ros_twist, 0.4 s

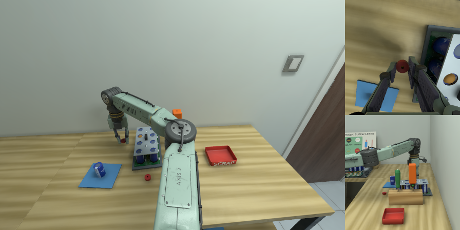R 849 74 61, 0 0 -100, -3 -100 0, 26. Base. Camera 242 -24 552, 82 -23 -52, -27 -96 0

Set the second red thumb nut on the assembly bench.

twist: {linear: {x: -0.001, y: 0.000, z: -0.088}, angular: {x: 0.00, y: 0.00, z: -0.07}}
gripper: {position: 0.017}
cmd_vel: {linear: {x: 0.000, y: 0.000}, angular: {z: 0.000}}
